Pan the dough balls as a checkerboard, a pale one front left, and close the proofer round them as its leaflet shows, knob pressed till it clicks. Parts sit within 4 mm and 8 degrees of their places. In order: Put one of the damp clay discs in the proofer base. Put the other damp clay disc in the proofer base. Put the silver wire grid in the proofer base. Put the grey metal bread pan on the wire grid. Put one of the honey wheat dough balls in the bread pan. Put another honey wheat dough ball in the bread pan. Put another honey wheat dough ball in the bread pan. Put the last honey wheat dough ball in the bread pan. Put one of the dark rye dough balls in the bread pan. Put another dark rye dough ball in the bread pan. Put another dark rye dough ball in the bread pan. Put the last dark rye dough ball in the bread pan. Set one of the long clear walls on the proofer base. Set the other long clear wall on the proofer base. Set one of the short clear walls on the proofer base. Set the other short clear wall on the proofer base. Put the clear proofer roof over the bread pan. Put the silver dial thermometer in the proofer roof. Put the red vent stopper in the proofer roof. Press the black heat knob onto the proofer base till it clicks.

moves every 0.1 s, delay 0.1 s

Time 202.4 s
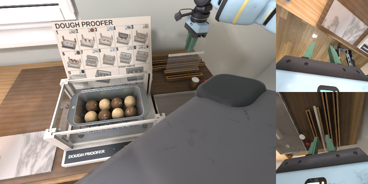C553 R560591383501600494485506599025e606538325 L367577239496600508590500543045e374538158 E464552

hold
hold
R499503498499500500504
R499507497499501500500
R499512496
R499517495500501499500
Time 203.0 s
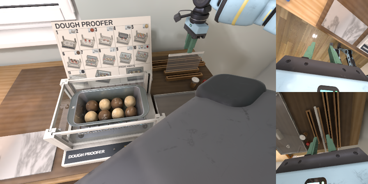C553 R559592383501600494485506599029e606538325 L367577239496600508590500543045e374538158 E464552

R499518497
R500515499
R500511499
R500507499
R500504500
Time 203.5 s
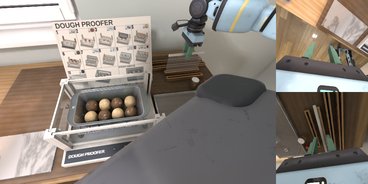C553 R559600381502600494486507599029e606540325 L367577239496600508590500543045e374538158 E464552

hold
hold
hold
R500500500500500500472
hold
hold
